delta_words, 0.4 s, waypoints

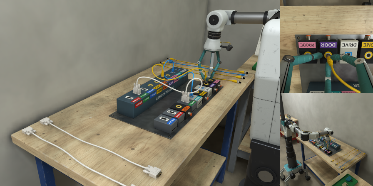R 346 454 1199, -3 100 2, -91 -1 -42, 21, tips 0 -19 200, 11 13 201, -10 12 201. Base. Camera 532, 0 41 91, 100 0 0

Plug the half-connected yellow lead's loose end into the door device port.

R right 5 down 6 away 2 tipnear 3 tipleft 6 open 5t500500500i470492488m530493488 B500500500
